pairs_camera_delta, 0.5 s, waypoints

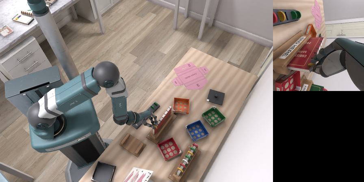R 97 196 1224, 59 69 42, 59 -72 37, 1, tips 15 38 124, 25 53 126, 6 55 125. Base. Camera 1285, -7 -55 -83

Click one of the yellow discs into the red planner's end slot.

position x=-1 y=-3 z=-4 grip=+10 thumb thumb_x=+0 thumb_y=-4 thumb_z=+0 index index_x=+0 index_y=+6 index_z=+0 middle middle_x=+0 middle_y=+4 middle_z=+0 | base forward=+0 left=+0 turn_left=+0.0
